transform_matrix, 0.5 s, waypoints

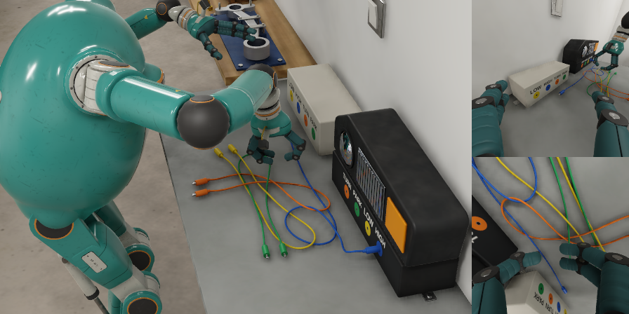R 419 -249 88, 21 12 -97, -89 43 -14, 24, tips 0 -21 129, 12 20 130, -12 20 130. L 411 195 177, 64 -74 -22, -76 -65 -2, 126, tips 0 75 145, 12 -74 147, -12 -74 147. Base. Camera 42 -1700 1097, 15 82 -55, 98 -21 -4
right matrix: -0.398 -0.893 0.208 0.419 -0.897 0.427 0.116 -0.249 -0.192 -0.140 -0.971 0.088; gripper: 0.024; thumb: 0.000 -0.021 0.129; index: 0.012 0.020 0.130; middle: -0.012 0.020 0.130
left matrix: 0.129 -0.758 0.640 0.411 -0.181 -0.652 -0.736 0.195 0.975 -0.021 -0.222 0.177; gripper: 0.126; thumb: 0.000 0.075 0.145; index: 0.012 -0.074 0.147; middle: -0.012 -0.074 0.147
base: 0.000 0.000 0.000

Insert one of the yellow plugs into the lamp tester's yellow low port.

right matrix: 0.123 -0.992 0.018 0.372 -0.982 -0.119 0.149 -0.113 -0.146 -0.036 -0.989 0.075
left matrix: 0.129 -0.758 0.640 0.412 -0.181 -0.652 -0.736 0.195 0.975 -0.020 -0.221 0.177
